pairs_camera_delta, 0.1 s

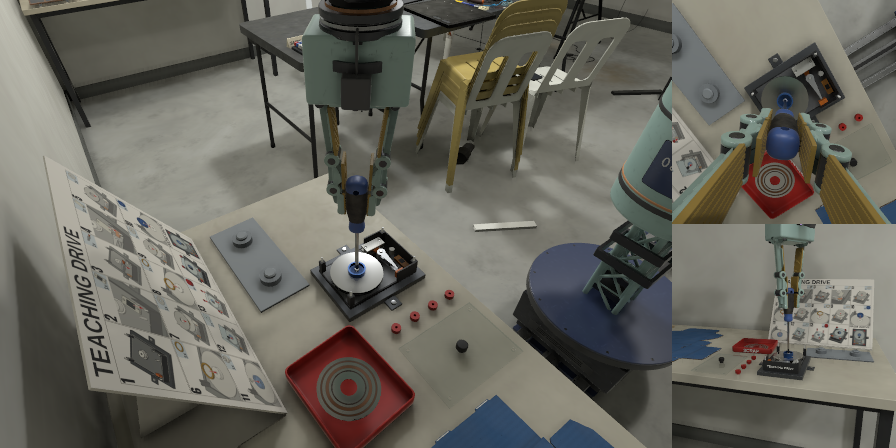R 32 -41 597, 2 73 68, 99 6 -10, 30. Base. Camera 1360, -3 -73 -68

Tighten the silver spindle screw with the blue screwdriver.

position x=-1 y=+1 z=+2 rotation rx=+0.5 ry=+15.4 rz=+14.3 grip=-9 | base forward=+0 left=+0 turn_left=+0.0
